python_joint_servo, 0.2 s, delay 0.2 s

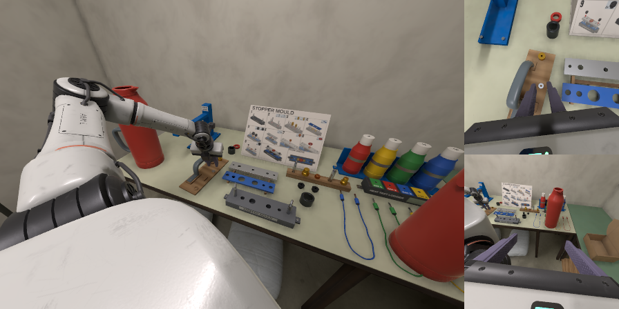R joints 121 126 -37 128 -30 100 4, 164 -331 458, 71 46 -53, 52 -85 -4, 128. L joints 9 103 -36 104 -112 48 70, 399 616 69, 30 32 -90, 73 -69 0, 28. Torso joints 342. Base. Head 54 35. Camera 122 71 548, 48 66 -57, 81 -59 0
right.servo_j([2.111, 2.194, -0.644, 2.232, -0.528, 1.738, 0.067])
right.gripper.move(0.128)
left.servo_j([0.155, 1.796, -0.637, 1.815, -1.947, 0.841, 1.229])
left.gripper.move(0.028)
torso.move(0.342)
base.move(0.000, 0.000, 0.000)
head.move(0.943, 0.612)

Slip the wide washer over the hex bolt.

left.servo_j([0.138, 1.745, -0.651, 1.758, -1.969, 0.799, 1.195])
head.move(0.941, 0.611)
